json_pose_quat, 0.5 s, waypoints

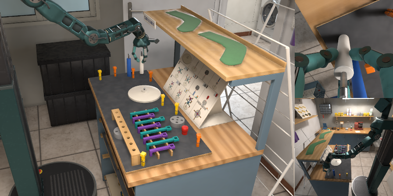R 633 171 108, 0 0 -100, -79 -61 0, 20, tips 0 -18 152, 16 9 152, -16 9 152. Base. Camera 114 -1439 834, 28 81 -51, 95 -32 1
{"arm": {"position": [0.633, 0.171, 0.108], "rotation": [0.000, -0.898, 0.439, -0.002], "gripper": 0.020, "thumb": [0.000, -0.018, 0.152], "index": [0.016, 0.009, 0.152], "middle": [-0.016, 0.009, 0.152]}, "base": [0.000, 0.000, 0.000]}

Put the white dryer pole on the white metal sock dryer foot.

{"arm": {"position": [0.616, 0.098, 0.143], "rotation": [0.006, -0.914, 0.405, -0.005], "gripper": 0.005, "thumb": [0.000, -0.008, 0.148], "index": [0.003, 0.002, 0.146], "middle": [-0.003, 0.002, 0.145]}}
